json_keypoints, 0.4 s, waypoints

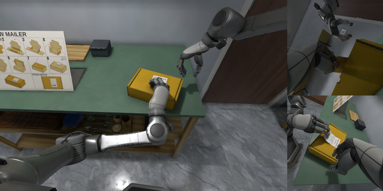R 639 -142 146, -16 -17 -97, 27 94 -21, 32, tips 15 26 134, 25 75 135, 6 75 135, -11 76 131. L 582 9 109, 87 35 -35, -47 33 -82, 0, tips 18 -49 132, 25 -59 136, 6 -58 136, -12 -53 131. Base. Camera 132 9 560, 64 8 -76, 12 -99 0
{"right": {"points": [657.8, -121.4, 262.3, 631.9, -166.4, 151.0, 645.9, -117.6, 140.1], "thumb": [14.6, 26.4, 134.0], "index": [24.8, 74.6, 135.3], "middle": [6.0, 74.5, 135.2], "ring": [-11.0, 75.5, 131.4]}, "left": {"points": [477.5, -33.7, 151.9, 576.8, 11.9, 101.3, 586.2, 5.2, 117.7], "thumb": [18.5, -48.9, 131.8], "index": [25.1, -59.0, 135.8], "middle": [5.8, -58.0, 135.5], "ring": [-11.6, -52.8, 131.2]}, "base": [0.0, 0.0, 0.000]}

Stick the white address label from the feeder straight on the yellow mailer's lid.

{"right": {"points": [657.9, -121.4, 262.2, 632.0, -166.4, 150.9, 646.0, -117.7, 140.1], "thumb": [14.6, 26.2, 133.2], "index": [25.1, 75.0, 135.4], "middle": [6.0, 74.5, 135.3], "ring": [-11.0, 75.5, 131.5]}, "left": {"points": [477.5, -33.5, 151.4, 576.6, 12.2, 100.6, 586.1, 5.5, 116.9], "thumb": [21.5, -77.8, 115.9], "index": [20.8, -37.3, 125.0], "middle": [5.5, -46.0, 129.5]}, "base": [0.0, 0.1, 0.000]}
